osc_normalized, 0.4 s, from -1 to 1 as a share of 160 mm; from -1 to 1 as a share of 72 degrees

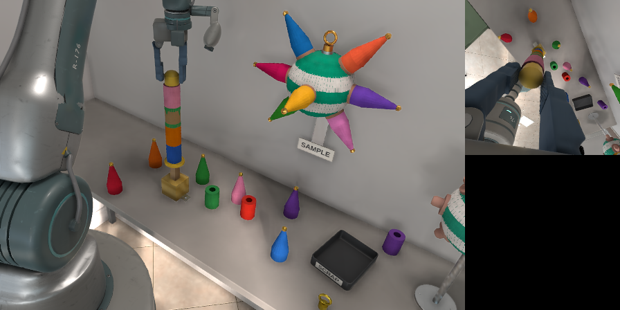R 584 222 413, 1 0 -100, 63 -78 1, 40. Base. Camera -108 -385 799, 70 43 -57, 56 -83 7

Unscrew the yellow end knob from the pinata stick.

[0.002, 0.001, -0.002, 0.000, 0.000, 0.000, 0.33, 0.000, 0.000, 0.000]
